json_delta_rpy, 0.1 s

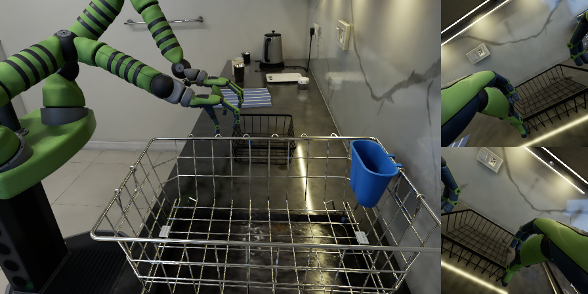R 717 83 126, 44 1 -90, 90 0 44, 58, tips 15 3 145, 23 77 144, 6 74 144. L 717 279 123, 45 -6 -89, -89 0 -45, 53, tips 15 -5 146, 23 -75 144, 6 -71 144. Camera 856 -880 574, -15 87 -47, 99 14 -5

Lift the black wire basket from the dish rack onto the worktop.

{"right": {"position": {"x": -11.9, "y": -6.8, "z": 14.3}, "rotation": {"roll": -0.2, "pitch": -0.4, "yaw": 0.0}, "grip": 0.53, "thumb": {"thumb_x": -0.2, "thumb_y": 1.5, "thumb_z": 0.0}}, "left": {"position": {"x": -12.0, "y": 7.1, "z": 14.1}, "rotation": {"roll": 0.1, "pitch": -0.4, "yaw": 0.0}, "grip": 0.53, "thumb": {"thumb_x": -0.4, "thumb_y": -1.0, "thumb_z": 0.3}}}
